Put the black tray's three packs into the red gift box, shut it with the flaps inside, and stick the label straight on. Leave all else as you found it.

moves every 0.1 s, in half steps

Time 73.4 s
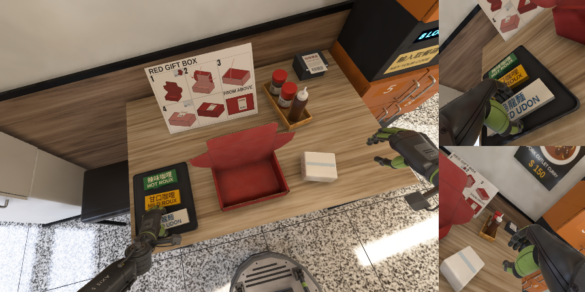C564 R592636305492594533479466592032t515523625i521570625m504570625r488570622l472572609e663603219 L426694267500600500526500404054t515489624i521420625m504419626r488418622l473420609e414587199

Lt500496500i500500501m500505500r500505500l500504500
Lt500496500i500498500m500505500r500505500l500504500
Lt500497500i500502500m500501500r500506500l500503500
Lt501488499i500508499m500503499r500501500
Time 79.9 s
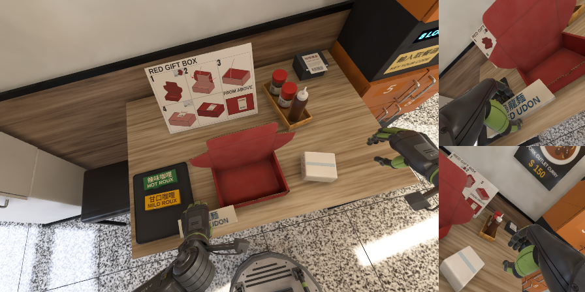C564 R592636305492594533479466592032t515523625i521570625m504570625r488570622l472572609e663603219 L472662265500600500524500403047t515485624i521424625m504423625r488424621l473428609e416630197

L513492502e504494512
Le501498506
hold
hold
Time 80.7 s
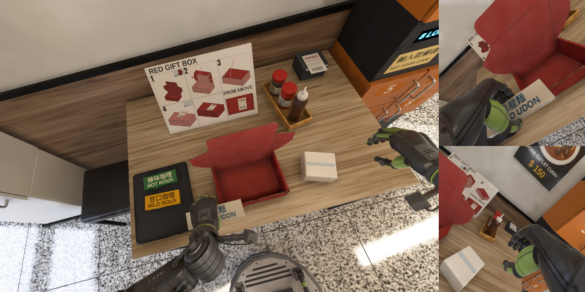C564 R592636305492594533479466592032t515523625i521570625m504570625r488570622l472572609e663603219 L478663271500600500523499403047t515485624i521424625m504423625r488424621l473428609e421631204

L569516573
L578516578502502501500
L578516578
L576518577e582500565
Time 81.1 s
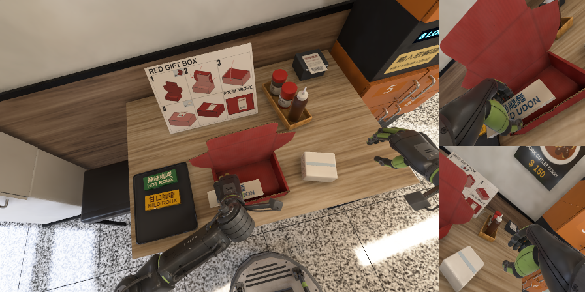C564 R592636305492594533479466592032t515523625i521570625m504570625r488570622l472572609e663603219 L495667289500600499522499402047t515485624i521424625m504423625r488424621l473428609e437635220

L571516574e580494556
L560512564
L544508549
L522504524
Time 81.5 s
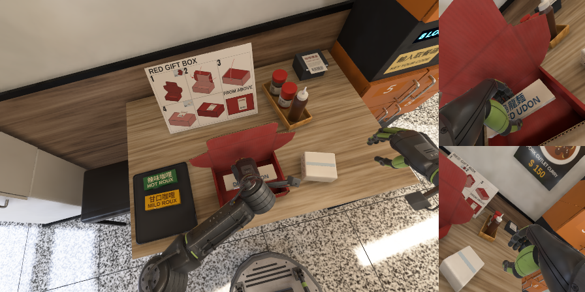C564 R592636305492594533479466592032t515523625i521570625m504570625r488570622l472572609e663602219 L507671302500600499522499402047t515485624i521424625m504423625r488424621l473428609e452634230

hold
hold
hold
hold
hold
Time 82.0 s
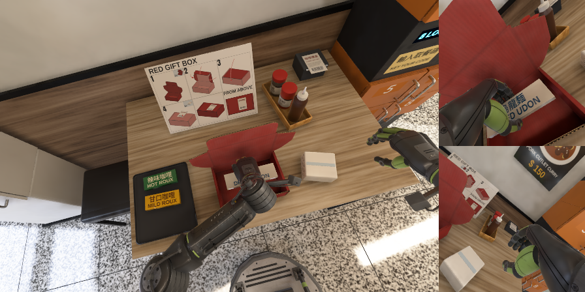C564 R592636305492594533479466592032t515523625i521570625m504570625r488570622l472572609e663602219 L507671302500600500522500402047t515485624i521424625m504423625r488424621l473428609e453634230

L497518498
L495540497
L493556496
L493560496
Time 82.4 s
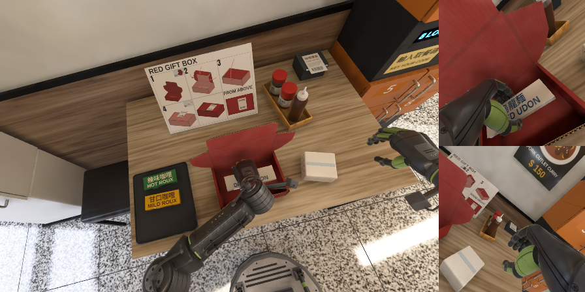C564 R592636305492594533479466592032t515523625i521570625m504570625r488570622l472572609e663602219 L506677302500600500522500402047t515485624i521424625m504423625r488424621l473428609e453638228

L493564496
L495558497e504520491
L498548496e506514494
L499534497t500482497i500509498m501505499r500502500
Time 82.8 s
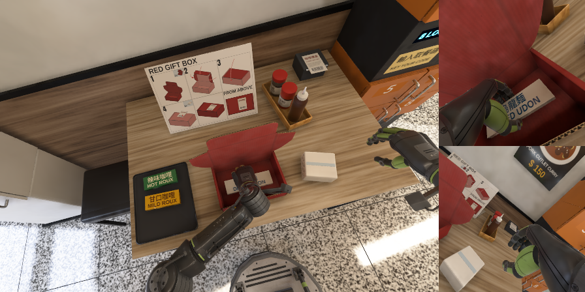C564 R592636305492594533479466592032t515523625i521570625m504570625r488570622l472572609e663602219 L505692302500600500522500402047t515485624i521424625m504423625r488424621l473428609e454643226

L499516497t500494500i500503500m500502500r500501500
Lt500501500i500499500m500499500r500499500l500499500
Lt500503500i500497500m500497500r500497500l500496500
Lt500504500i500495500m500495500r500495500l500494500
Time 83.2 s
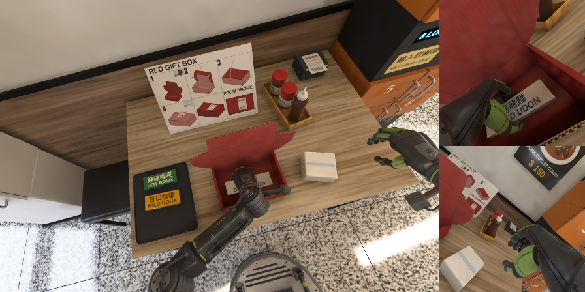C564 R592636305492594533479466592032t515523625i521570625m504570625r488570622l472572609e663602219 L505694302500600500522500402051t515488625i521422625m504422626r488422622l473427609e454644225

Lt500508500i500490500m500491500r500490500l501487500
L498498499t500506500i500492500r500492500
Lt500503500i500496500l500493500
hold
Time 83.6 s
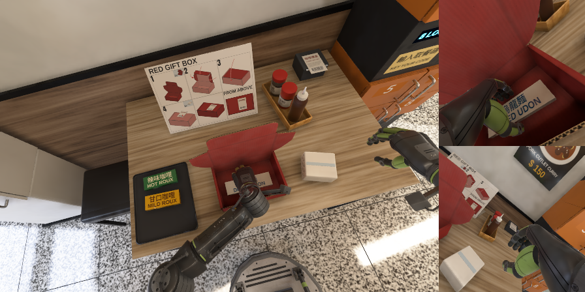C564 R592636305492594533479466592032t515523625i521570625m504570625r488570622l472572609e663602219 L505694302500600500522500402066t514494625i521413626m504413626r488413622l473413610e454644225

Lt501499500l499498500
Ll500498500
hold
Ll500499500
L499494497
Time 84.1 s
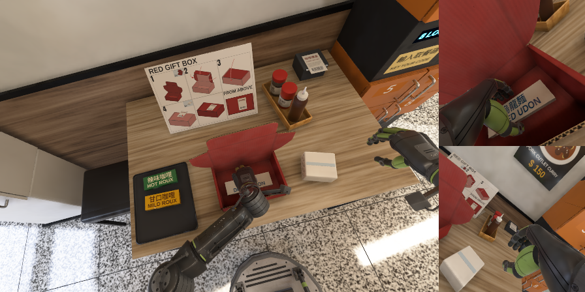C564 R592636305492594533479466592032t515523625i521570625m504570625r488570622l472572609e663602219 L505694302500600500522500402065t515494625i521413626m504413626r488413622l473411609e454644225

L499470497
L497444498t500501500i500499500m500499500r500499500l500499500
L497422498
L493410496r500499500l500499500
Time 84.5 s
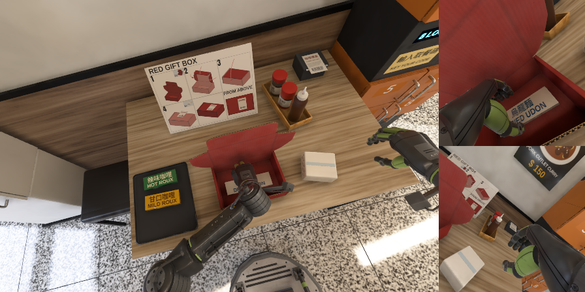C564 R592636305492594533479466592032t515523625i521570625m504570625r488570622l472572609e663602219 L505681301500600500522500402067t515494625i521413626m504412626r488412622l473411609e453640227

L469416482i500499500e466462504
L441430465
L415458450
L401486439
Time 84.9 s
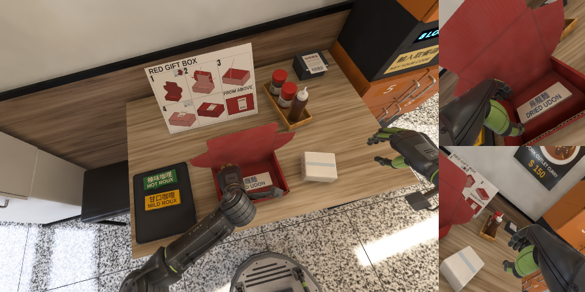C564 R592636305492594533479466592032t515523625i521570625m504570625r488570622l472572609e663602219 L492669293500600501522501402067t515494625i521412626m504412626r488412622l472409609e441634223

L392498435
L393500438e411488417
L392502442e418478414
L391502451t500501500m500499500r500499500
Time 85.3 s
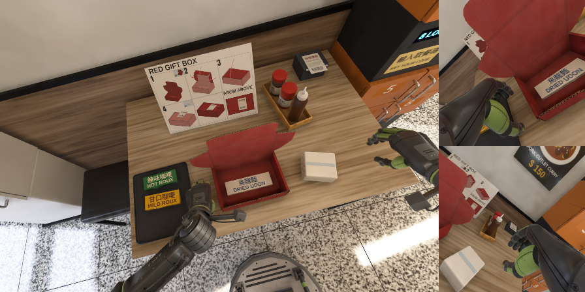C564 R592636305492594533479466592032t515523625i521570625m504570625r488570622l472572609e663603219 L468669280500600501522501402067t515494625i521412626m504412626r488412622l472409609e422632205

L384504468499502502500
L381508488499504502500i500499500m500499500r500499500l500499500
L380510511t500501500m500499500r500499500
L383510528500502500500i500498500m500499500r500499500l500499500
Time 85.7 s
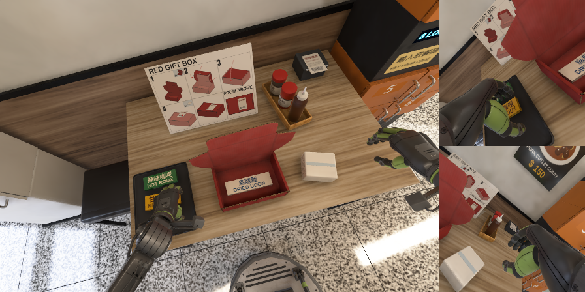C564 R592636305492594533479466592032t515523625i521570625m504570625r488570622l472572609e663603219 L446671278499600500520500402069t515495625i521411626m504411626r488411622l472409609e412627189

L389512536500504500500t500501500i500499500m500499500
L398512538t500501500i500499500m500499500r500499500
L417508531500502500500l500499500
L438504521
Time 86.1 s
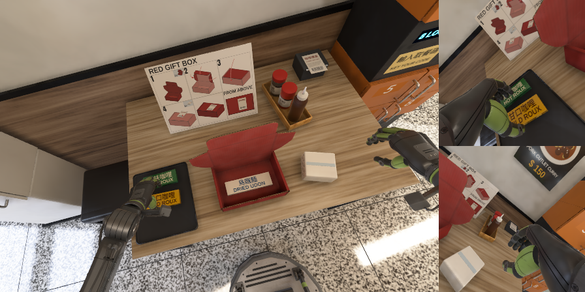C564 R592636305492594533479466592032t515523625i521570625m504570625r488570622l472572609e663603219 L422674286500600499518499402071t515496625i521410626m504410625r487409622l472408608e411626188

L466500511e499492504
L492498502502500501500
hold
hold
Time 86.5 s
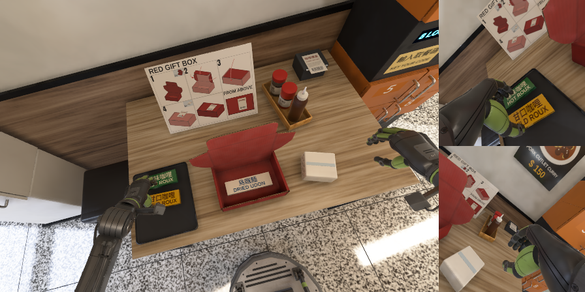C564 R592636305492594533479466592032t515523625i521570625m504570625r488570622l472572609e663603219 L419674287500600500518500402071t515496625i521410626m504410625r487409622l472409609e411625189

L499526497
L501556496
L503572495
L502570497
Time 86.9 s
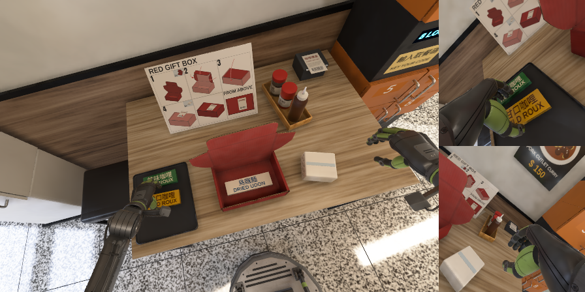C564 R592636305492594533479466592032t515523625i521570625m504570625r488570622l472572609e663603219 L419686287500600500518500402071t515496625i521410626m504410625r487409622l472409609e412629188

L502560497
L501544496
L501522496
L499506497500498500500
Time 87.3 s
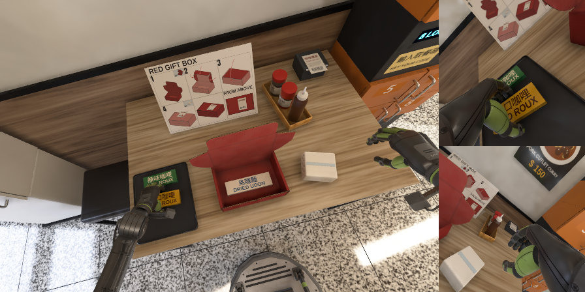C564 R592636305492594533479466592032t515523625i521570625m504570625r488570622l472572609e663603219 L420694287500600500518500402071t515496625i521410626m504410625r487409622l472409609e414632189

hold
Lt500496500i500504500m500505500r500505500l500505501
Ll500505501
Lt500496500i500504500m500505500r500505500l500504500
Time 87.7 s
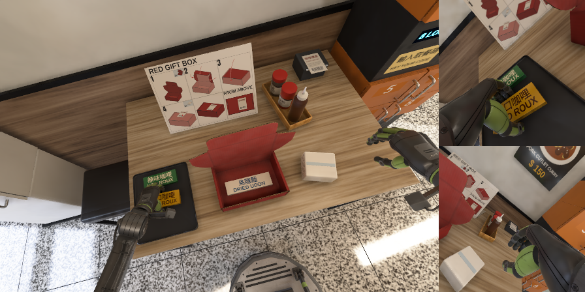C564 R592636305492594533479466592032t515523625i521570625m504570625r488570622l472572609e663603219 L419694287500600500518500402064t515493625i521413626m504414625r487414622l473416611e414633189

Lt500496500i500504500m500505500r500505500l500499499
Li500504500m500505500r500505500l499497498
Lt500496500i500504500m500505500r500505500l499496498
Lt500496500i500505500m500505500r500505500l499492498
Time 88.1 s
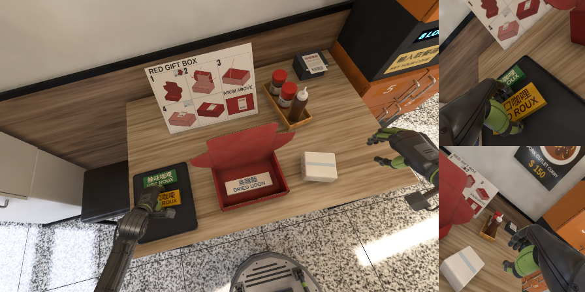C564 R592636305492594533479466592032t515523625i521570625m504570625r488570622l472572609e663603219 L420694287500600500518500402055t515489625i521418626m504420626r488420622l473417611e414633189

Lt500496500i500505500m500505500r500505500
Lt500501500i500505500m500500499r500505500
Li500502500r500501500
Lt500491499i500503499m500503499r500501500
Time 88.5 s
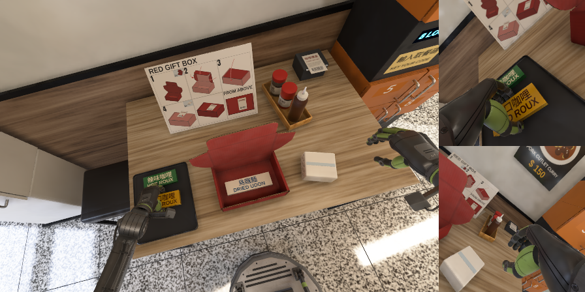C564 R592636305492594533479466592032t515523625i521570625m504570625r488570622l472572609e663603219 L420694287500600500518500402054t515490625i521422626m504421625r487423622l472410609e414633189

Lt500481498i500506499m500506500r500502500
Lt501476496i500510498m500507499r500503499l500501500
hold
Lt501477496i500512498m500508498r500504499
